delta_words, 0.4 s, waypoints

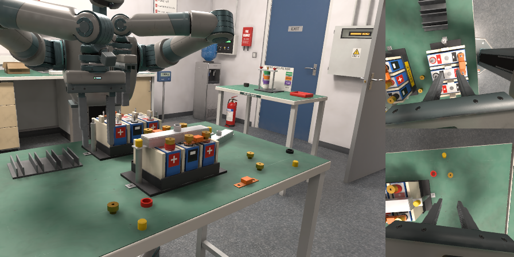R -217 232 706, 2 100 -4, -89 0 -46, 47. L -243 204 1079, -1 100 0, -64 0 77, 40. Base. Camera 378, 1 26 97, 100 -5 0

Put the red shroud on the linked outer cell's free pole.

R right 109 down 90 near 32 tipnear 4 tipright 2 L right 139 up 9 near 84 tipaway 0 B500500500
